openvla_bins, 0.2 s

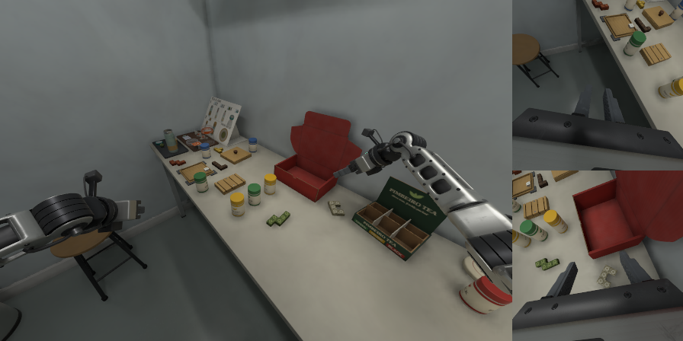R 331 1 643, -37 34 86, 82 -32 48, 78. L -360 119 507, -10 19 98, 99 -7 11, 22. Base. Camera 1359, 0 -83 -56

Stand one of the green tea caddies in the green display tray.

93 130 139 127 126 126 180 128 128 128 128 128 128 51 128 128 128
